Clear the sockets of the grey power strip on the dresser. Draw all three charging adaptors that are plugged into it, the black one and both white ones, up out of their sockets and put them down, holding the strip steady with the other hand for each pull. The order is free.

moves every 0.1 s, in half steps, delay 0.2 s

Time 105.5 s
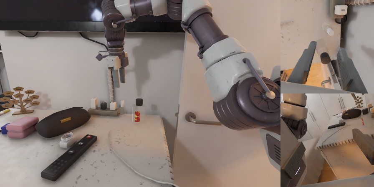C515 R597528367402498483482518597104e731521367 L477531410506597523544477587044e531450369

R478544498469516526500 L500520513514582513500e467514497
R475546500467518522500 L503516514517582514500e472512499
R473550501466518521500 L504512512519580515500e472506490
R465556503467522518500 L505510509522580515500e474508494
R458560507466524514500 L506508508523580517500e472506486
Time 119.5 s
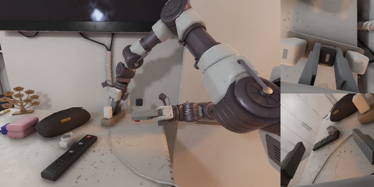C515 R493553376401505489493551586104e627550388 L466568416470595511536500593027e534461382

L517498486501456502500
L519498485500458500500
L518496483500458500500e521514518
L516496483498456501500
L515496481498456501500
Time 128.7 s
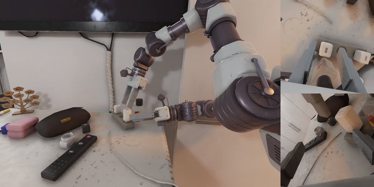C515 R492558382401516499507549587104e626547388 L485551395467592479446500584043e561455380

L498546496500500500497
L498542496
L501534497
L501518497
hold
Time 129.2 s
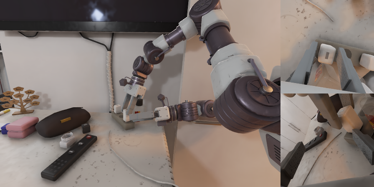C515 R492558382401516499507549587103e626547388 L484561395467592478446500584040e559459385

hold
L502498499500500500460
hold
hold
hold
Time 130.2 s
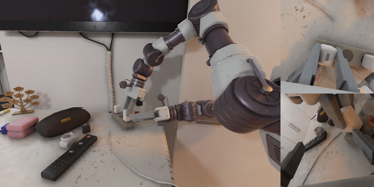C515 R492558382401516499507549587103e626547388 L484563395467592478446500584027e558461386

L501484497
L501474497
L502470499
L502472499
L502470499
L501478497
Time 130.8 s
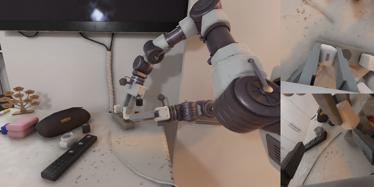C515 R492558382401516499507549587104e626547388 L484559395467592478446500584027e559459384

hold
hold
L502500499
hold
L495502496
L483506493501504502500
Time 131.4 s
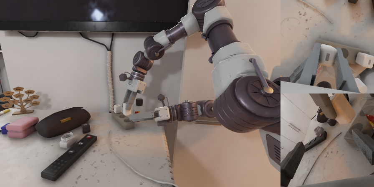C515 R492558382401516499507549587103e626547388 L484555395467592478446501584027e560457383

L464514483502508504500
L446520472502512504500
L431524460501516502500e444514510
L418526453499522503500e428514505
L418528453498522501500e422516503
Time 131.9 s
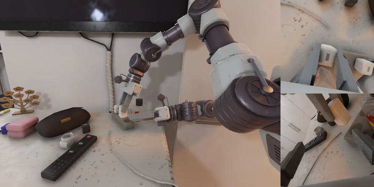C515 R492558382401515499507549587103e626547388 L478558392465592480449499586027e556459384

L424528459499520498500
L442528472499516498500
L461528482500510500500
L482528492
L493526495
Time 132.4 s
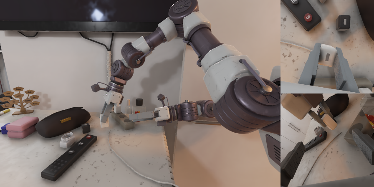C515 R492558382401516500507549587103e626547388 L459565383464592485464501593027e538462385

L498522496
hold
L502502499500502500516
hold
L502500499500500500500
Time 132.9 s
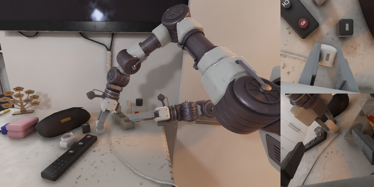C515 R492558382401516499507549587103e626547388 L456571382463592486466500594027e534466387

L502498499
hold
hold
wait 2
L502484499
L503470501
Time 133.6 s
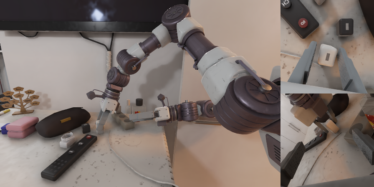C515 R492558382401516499507549587103e626547388 L456571382463592486466500594043e534466387

L512454505501498497500
L523450513500496496500
L540456537501492493500
L553468565501488488500
L550472589502482487500
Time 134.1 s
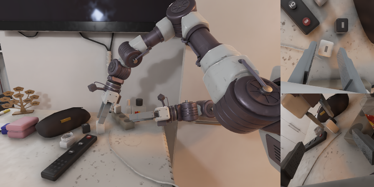C515 R492558382401516499507549587103e626547388 L458564383465592486465501594043e538462384

L535466599504480491500
L524460603506482494500
L520462601506484494500
L517476591505486497500
L515496574505488497500
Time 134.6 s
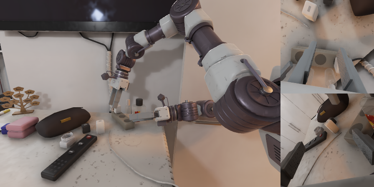C515 R492558382401515499507549587103e626547388 L468555406474595484452501588043e541460383

L510514544504492498500
L506522520
L503518501
hold
hold
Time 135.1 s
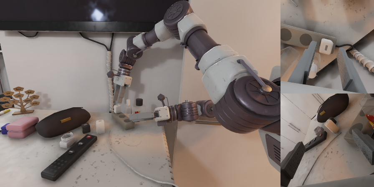C515 R492558382401516499507549587103e626547388 L471556419477596485445500584043e536464385

hold
L501512497
L499530498
L499544498
L499548498500502500497
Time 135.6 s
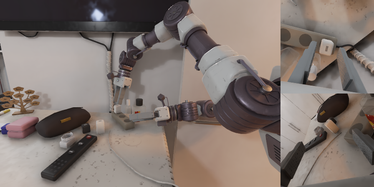C515 R492558382401516499507549587104e626547388 L471557419477596485446500584043e536464386

L501542497
L500534496e489518508
L501518497
hold
hold
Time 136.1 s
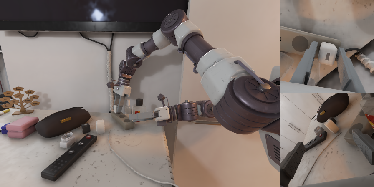C515 R492558382401516499507549587103e626547388 L470568419477596485446500584040e535469389

L504498498500500500460
hold
hold
hold
hold
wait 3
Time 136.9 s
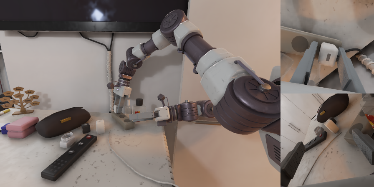C515 R492558382401516499507549587103e626547388 L470568419477596485446500584039e534469389

L501498497
hold
hold
hold
hold
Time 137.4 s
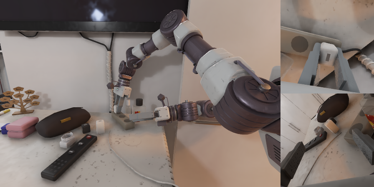C515 R492558382401516499507549587103e626547388 L470568419477596485446500584027e534469389

hold
L503492496497500499500
L503484496495500498500
L503478496
L502476499
L502470499503500501500
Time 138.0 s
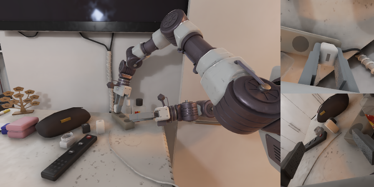C515 R492558382401516499507549587103e626547388 L470567419477596484446501584027e534469389

L500466500505500502500
L499476498
hold
hold
hold
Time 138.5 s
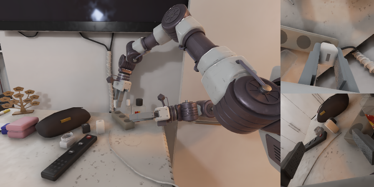C515 R492558382401516499507549587104e626547388 L470560419477596485446500584027e535466387

L504498498501500502500
L504498498
hold
hold
R504508498495500498500 L502500487500504500500
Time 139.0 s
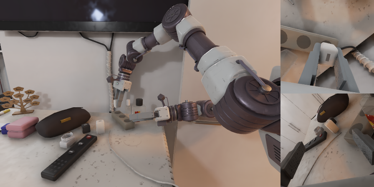C515 R492558382401516499507549587103e626547388 L470560419476596485446500584027e536466387

R503498496495500503500 L502500474501508502500
R505482484496498509500 L502498453505512504500
R509468466496494514500 L503498437506518506500
R524464448496496518500 L507500417506524508500
R544470442496502518500 L511504403505530509500
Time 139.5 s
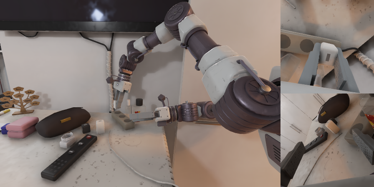C515 R492557382401513499505550586104e627549388 L470561415475596487450498587027e538464386

R567482451493510520500 L518508397504532507500e526474481
R578490467491514521500 L523514399500532504500e510478481
R585500481490516524500 L531522402496532500500
R587504489490514524500e571576471 L536530406491532496500
R591508496490512524500 L541534419489530492500
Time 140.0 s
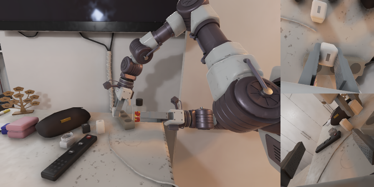C515 R503551371400497502500554584104e636561386 L473563393468595498473492596027e546456381

R589508500489512522500 L538534436491524491500
R580510500490510519500 L529534457493516495500
R566508501492508515500 L517532473496508497500
R547504502497506511500 L509530486
R530502502499504507500 L503526494
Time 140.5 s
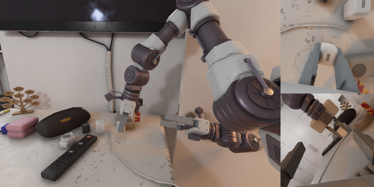C515 R524553370403481514499562579104e653578377 L481571376472596499494500600027e544455380

R513500500500502504500 L503516496
L501504497500500500516
R503500496
hold
hold
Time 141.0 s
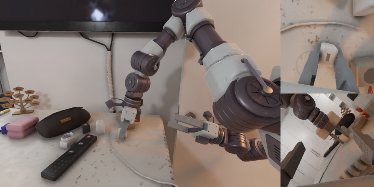C515 R531553371405475517498563578104e659582374 L482576374472596498496500600029e541458382

L504498498
hold
hold
hold
hold
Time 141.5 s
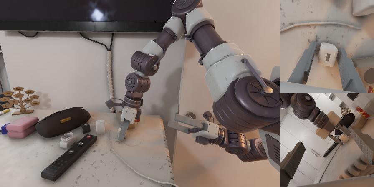C515 R531554370405475517498563578104e659582373 L482576374472596498496501600043e541459382

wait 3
L501486497
L501470497e508480482
R502498495 L499454498500502500500
L497448499499508498504
L494454501494520497500
R502498499 L490466503490532494505
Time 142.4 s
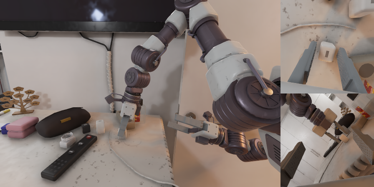C515 R531554370405475517498563578104e659582373 L481570374472596499497501600043e543455379

L489476508489540492500
L485478515489542492504
L485480524488544491500e486498494
L488482533488544491505e484502500
L492486548490544490500
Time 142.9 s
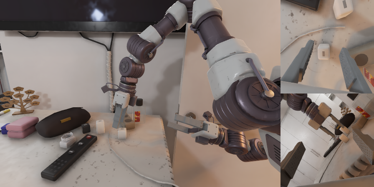C515 R531554370405475517498563578104e659582373 L478563377477597498525508596054e544451375

L494490556492544489504
L495494566493544488500
L496496573497544486500
L500500577499544485500
L506502579500542484500
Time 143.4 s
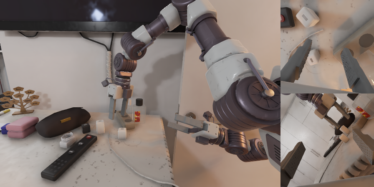C515 R531554370405475517498563578104e659582373 L476561390486599497560511579062e539453376

L507504569501536486500
L510504552504528486500
L508504532504520491500
L506500520503514494500
hold
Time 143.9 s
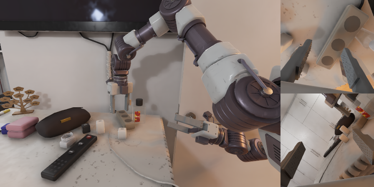C515 R531554370405475517498563578104e659582373 L477562407498600500582502557062e531458379

hold
hold
L505500502500502500500
L506502503500506500500
L511506508500512500500
L513510511500518500500
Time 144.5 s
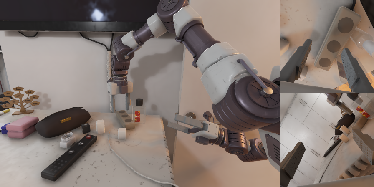C515 R531554370405475517498563578104e659582373 L478562409500600500585500553062e529459379

L514512513500520500500
L513512511500518500500e499514510
L509512509500512500500e495512507
L506516503500508500500
L504522500
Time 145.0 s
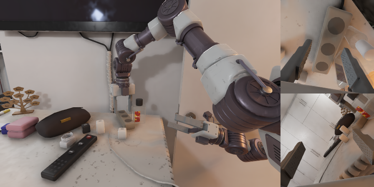C515 R531554370405475517498563578104e659582373 L480565412500600500591500542062e530462382

L504528498
L504528498
L503524496
L503514496
hold
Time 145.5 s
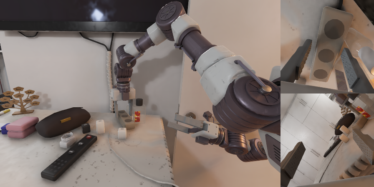C515 R531554370405475517498563578104e659582373 L481572413500600500592500539062e529465384

hold
L501498497500500500460
L502498499500500500460
L502498499500500500460
L504498498500500500460
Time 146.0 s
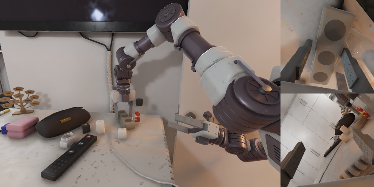C515 R531554370405475517498563578104e659582373 L481573413500600500592500539058e529466385

L503496496500500500490
L503496496500500500490
L503496496500500500490
hold
hold
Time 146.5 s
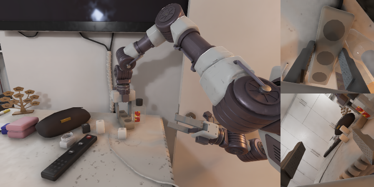C515 R531554370405475517498563578104e659582373 L481573413500600500592500538049e529466385

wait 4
L503496496
hold
hold
L492494493500502500500
L482494492500506500500
L480494493500514500500
L486496499498526501500
L491496505498534501500
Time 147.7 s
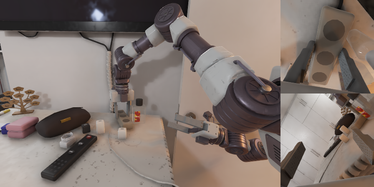C515 R531554370405475517498563578104e659582373 L478573412500600500593500536049e528466384

L491496509498538501500
L489496508500540500500
L486496508500540500500
L485498506499540498500
L484498509499540498500
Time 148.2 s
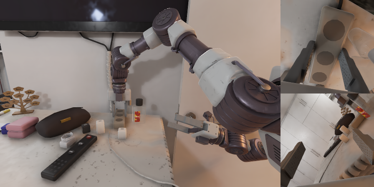C515 R531554370405475517498563578104e659582373 L476572414500600500599500510049e526469386

L485496510500540500500
L483496511500540500500
L485496510500540500500
L483498511500540500500
L485498510500542500500
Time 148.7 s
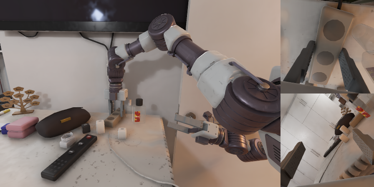C515 R531554370405475517498563578104e659582373 L471572417500600500596499473049e523473387

L485498510500542500500
L486496512500540500500
L486496512501540502500e478518498
L489496513501540502500
L490496510500540500500
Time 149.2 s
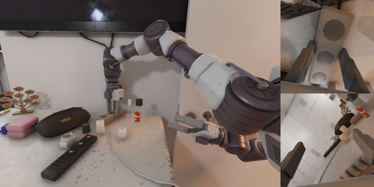C515 R531554370405475517498563578104e659582373 L466573420500600500581499442049e519478388

L491496512500540500500
L489498513500540500500
L488498511500540500500
L490496510500540500500
L490498507501540502500
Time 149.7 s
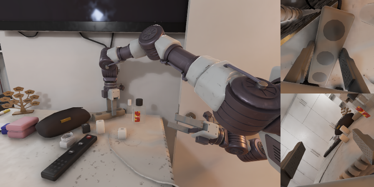C515 R531554370405475517498563578104e659582373 L463573424500600500560500420049e514482388

L489496508501540502500
L488496507500540500500
L487496505500540500500
L486498503500540500500
L488496502500538500500
